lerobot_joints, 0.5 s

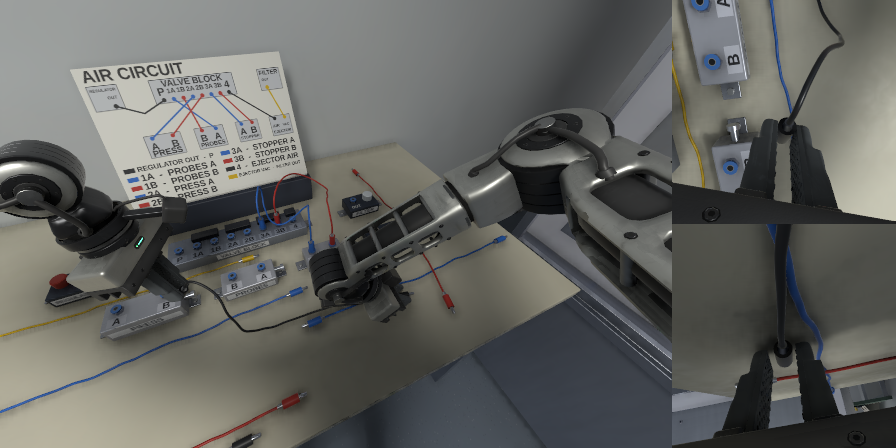R joints 89 4 -127 101 -105 98 -8, 376 -131 17, 24 -66 -71, 94 34 0, 20. L joints 118 75 -124 131 -83 71 -34, 322 249 133, 1 -18 -98, -100 -5 0, 12. Torso joints 450. Base. Head 0 45. Camera 121 0 475, 71 0 -71, 0 -100 0
{"right_j1.pos": 89.3, "right_j2.pos": 3.6, "right_j3.pos": -126.9, "right_j4.pos": 100.6, "right_j5.pos": -105.5, "right_j6.pos": 98.0, "right_j7.pos": -8.2, "right_grip.pos": 18, "left_j1.pos": 117.7, "left_j2.pos": 74.9, "left_j3.pos": -124.0, "left_j4.pos": 131.3, "left_j5.pos": -83.5, "left_j6.pos": 71.5, "left_j7.pos": -34.2, "left_grip.pos": 11, "t1.pos": 449.8, "forward.pos": 0.0, "left.pos": 0.0, "turn_left.pos": 0.0, "pan.pos": 0.1, "tilt.pos": 45.0}

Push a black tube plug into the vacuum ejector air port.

{"right_j1.pos": 89.3, "right_j2.pos": 3.5, "right_j3.pos": -126.9, "right_j4.pos": 100.4, "right_j5.pos": -105.5, "right_j6.pos": 98.0, "right_j7.pos": -8.2, "right_grip.pos": 0, "left_j1.pos": 117.7, "left_j2.pos": 74.9, "left_j3.pos": -124.0, "left_j4.pos": 131.3, "left_j5.pos": -83.5, "left_j6.pos": 71.5, "left_j7.pos": -34.2, "left_grip.pos": 0, "t1.pos": 449.8, "forward.pos": 0.0, "left.pos": 0.0, "turn_left.pos": 0.0, "pan.pos": 0.1, "tilt.pos": 45.0}
